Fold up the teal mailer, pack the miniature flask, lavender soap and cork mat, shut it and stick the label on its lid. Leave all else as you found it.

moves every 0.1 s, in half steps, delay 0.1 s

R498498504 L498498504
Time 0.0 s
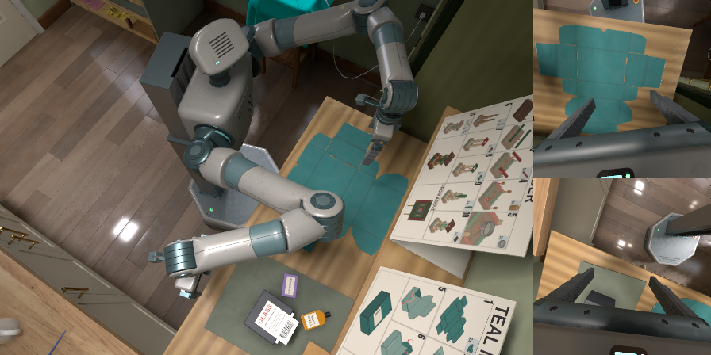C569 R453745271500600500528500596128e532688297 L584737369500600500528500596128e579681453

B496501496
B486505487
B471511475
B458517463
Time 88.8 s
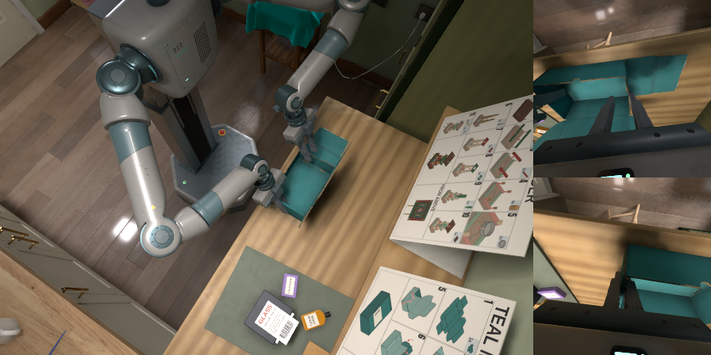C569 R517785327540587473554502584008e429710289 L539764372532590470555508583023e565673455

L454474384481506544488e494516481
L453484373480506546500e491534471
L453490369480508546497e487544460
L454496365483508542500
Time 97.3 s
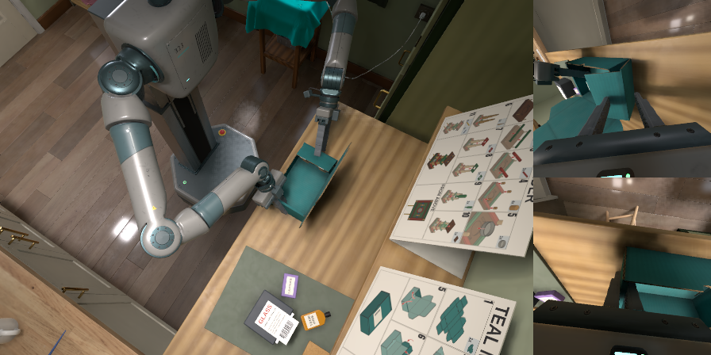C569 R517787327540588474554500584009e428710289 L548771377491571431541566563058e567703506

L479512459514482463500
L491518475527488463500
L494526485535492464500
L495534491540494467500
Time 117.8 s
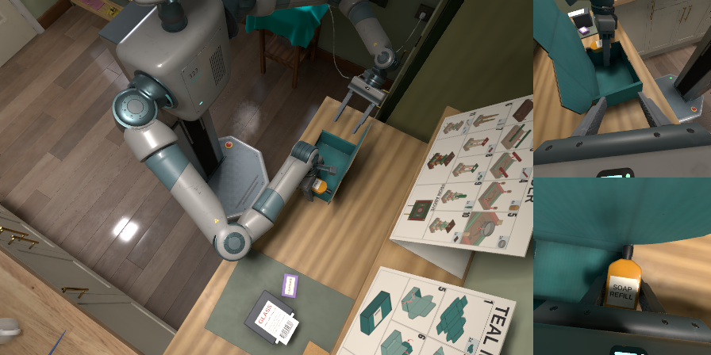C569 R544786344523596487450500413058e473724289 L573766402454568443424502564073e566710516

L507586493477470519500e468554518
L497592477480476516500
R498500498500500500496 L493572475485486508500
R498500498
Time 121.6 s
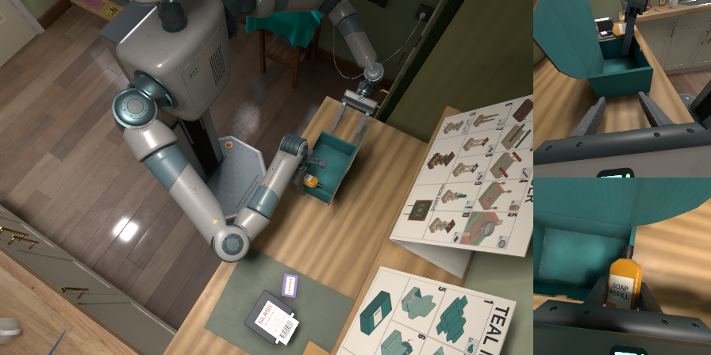C569 R535782349523596487450500413049e471724288 L573782400458553426413500550076e560721519

R494518501
R496518500
R496522500
R496524500
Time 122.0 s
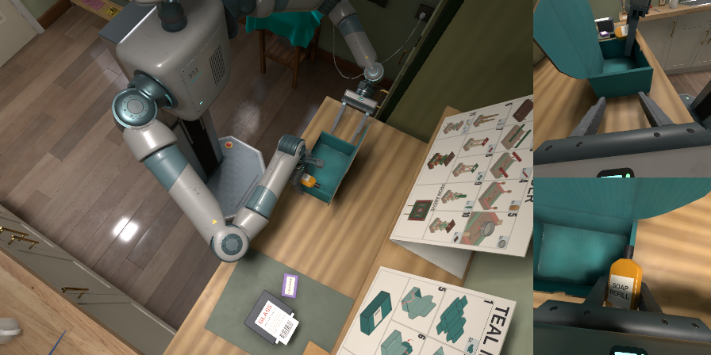C569 R534784350523597488450501413049e471725288 L573782400458553426413500550076e560721519

R496518500500500500496
R498508500500500500496
hold
hold
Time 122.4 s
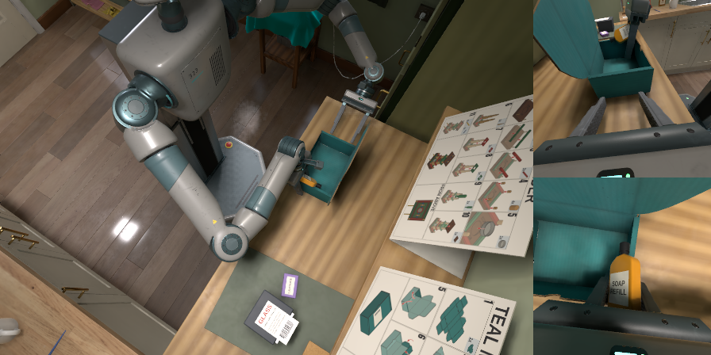C569 R534787350523597487450500413046e470727289 L573782399458553426413500550076e560721519

hold
hold
R498498498500500498496
hold
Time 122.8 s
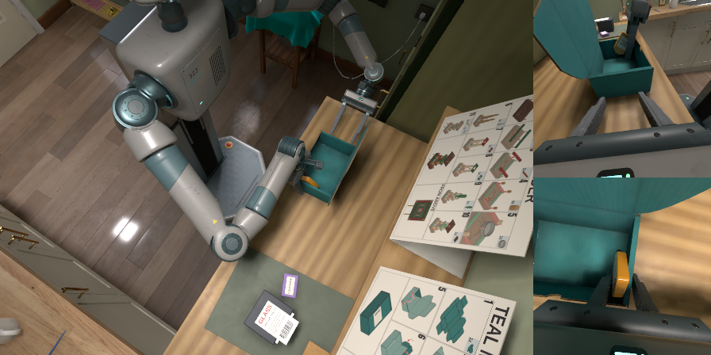C569 R534787350522597487450500413042e470727289 L573782400458553426413500550076e560721519

R496498500500500500496
R496498500
R496498500500500500496
hold
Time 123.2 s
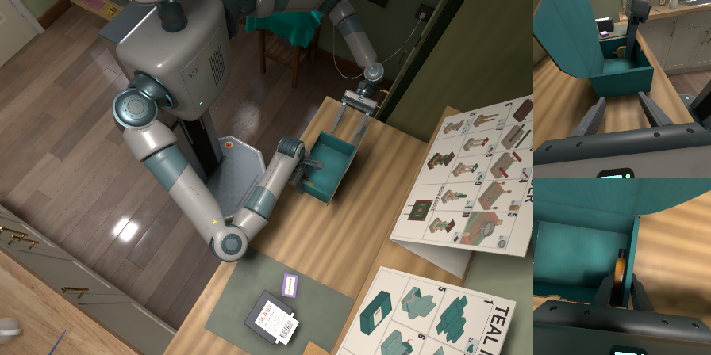C569 R534787350523597487450500413030e470727289 L573782400458553426413500550076e560721519

R498498500500500500496
hold
R498498500500500500496
hold
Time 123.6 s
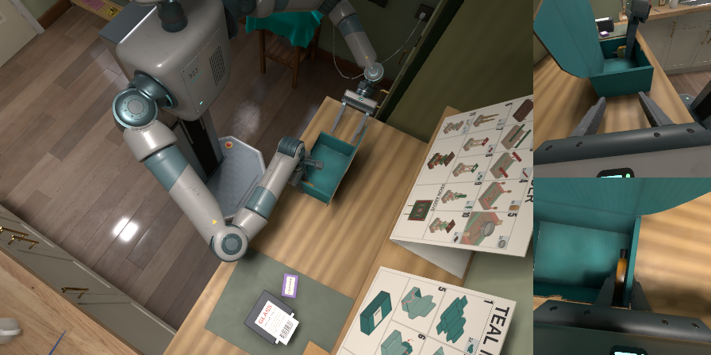C569 R534787350523597487451500413027e470727289 L573782400458553426413500550076e560721519

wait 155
R496498500500500500504
hold
hold
hold
hold
hold
hold
hold
hold
hold
hold
hold
hold
hold
hold
hold
hold
hold
hold
hold
hold
hold
hold
hold
hold
hold
hold
hold
hold
hold
hold
hold
hold
hold
hold
hold
hold
hold
hold
hold
hold
hold
hold
hold
hold
hold
hold
hold
hold
hold
hold
hold
hold
hold
hold
hold
hold
hold
hold
hold
hold
hold
hold
hold
hold
hold
hold
hold
hold
hold
hold
hold
hold
hold
hold
hold
hold
hold
hold
hold
hold
hold
hold
hold
hold
hold
hold
hold
hold
hold
hold
hold
hold
hold
hold
hold
hold
hold
hold
hold
L496496500500500500494
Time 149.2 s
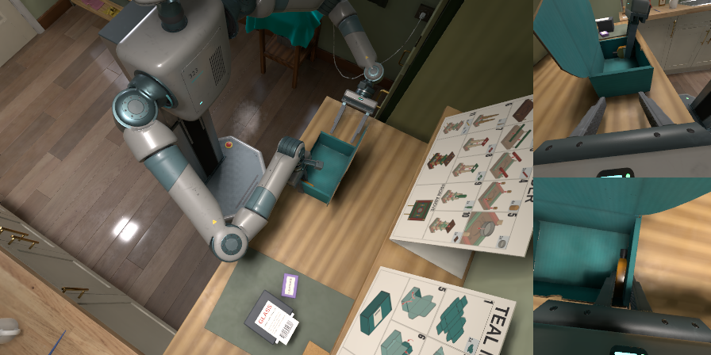C569 R534787350523597487450500413027e470727289 L573782400458553426413500550076e560721519

R490498487 L484476498502500498500
R478498469 L466448494506500497494
R466498450500502500500 L444432479509500493500
R459498441 L422432460511502493494
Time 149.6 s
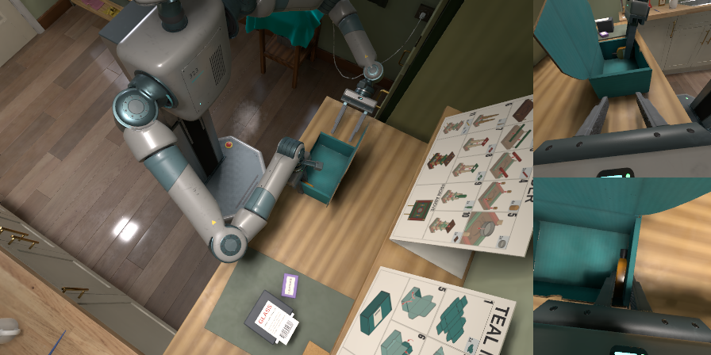C569 R533787348523597487451500413027e469727287 L572780399458554427413500550064e560719520

R457498438 L406444442509504493500
R457498438500502500500 L402450432509506495494
R459498441 L400456427509506495500
R459498441500504500500 L403458422509504495494
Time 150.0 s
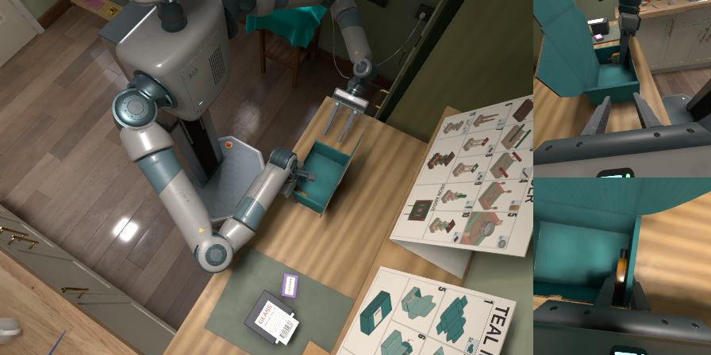C569 R526787338523597487450501414027e457725279 L557769391459560431414500551052e564714517

R457498440 L405460418511502495500
R457498438e438478462 L408460414511502493494e544494405
R457498438 L410464411511500493500e545494393
R459498439500502500500 L414468411511500493494
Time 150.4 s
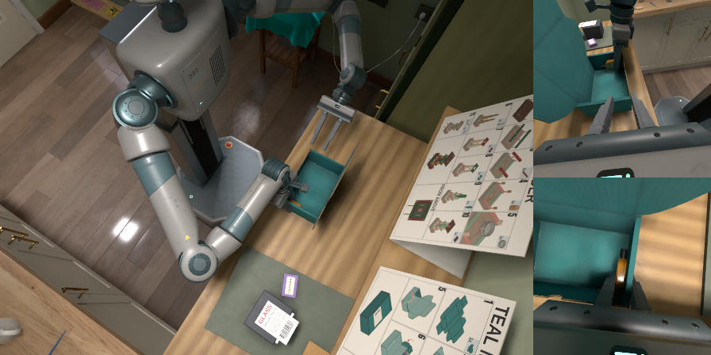C569 R520787330523597487448501414027e449723275 L544764380460564435415500552040e568714508

R459498439 L420490410511500493500
R459498441 L428514413509500495500
R467498454500502500500 L446524431
R479498473 L467520460
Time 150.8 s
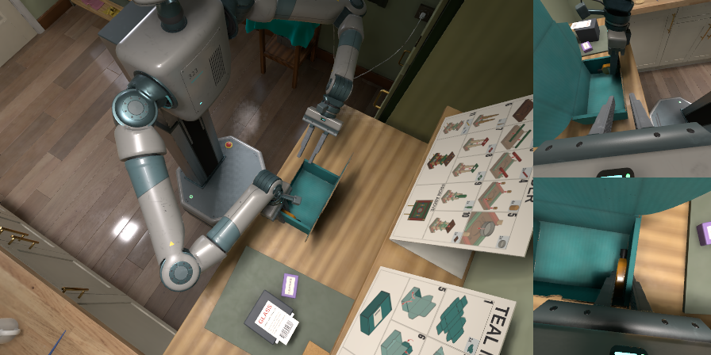C569 R514787320523597487448501415027e438719269 L532761365462570439415500553034e574715490

hold
R496498500 L494502497500500498497
hold
hold
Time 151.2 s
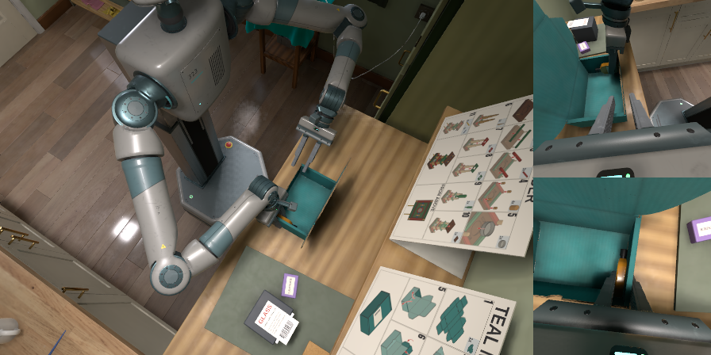C569 R512787316522597487447501415027e434718268 L528764360463571440415500553031e574718482

L498498502500500500500
L498498502
hold
hold
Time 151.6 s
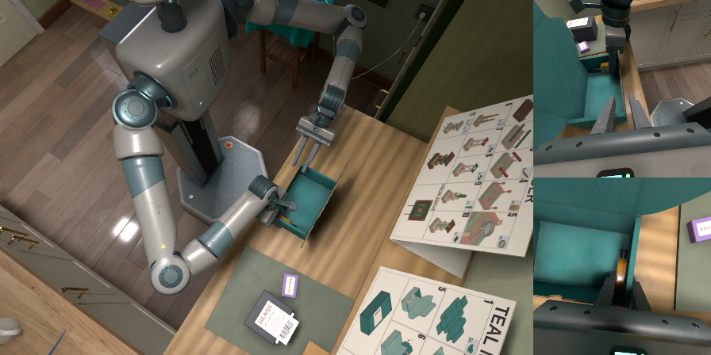C569 R512787316522597487447501415027e434718268 L527764360463571440415500553031e574718482

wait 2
R500498502 L500498502
L500500504
hold
R500498504
hold
